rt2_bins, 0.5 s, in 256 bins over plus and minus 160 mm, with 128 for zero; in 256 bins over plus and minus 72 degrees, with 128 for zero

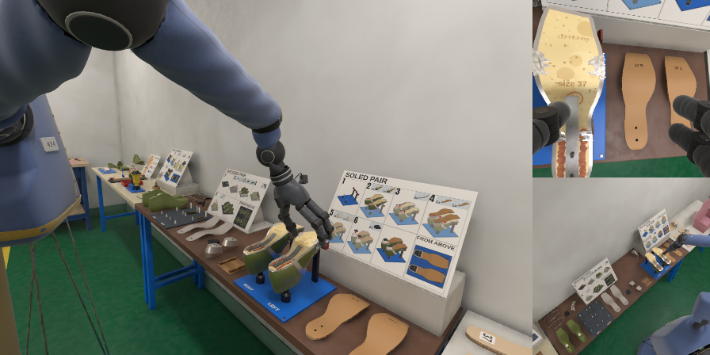R 845 -389 234, 45 -7 -89, 27 -94 21, 99, tips 0 -62 177, 15 60 178, -15 60 178. Base. Camera 463 -1005 537, 36 91 -19, 93 -37 3

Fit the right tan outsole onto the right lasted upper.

0 179 78 80 136 143 130 89 128 128 128 128 128 128 128 128 128 128 128 128
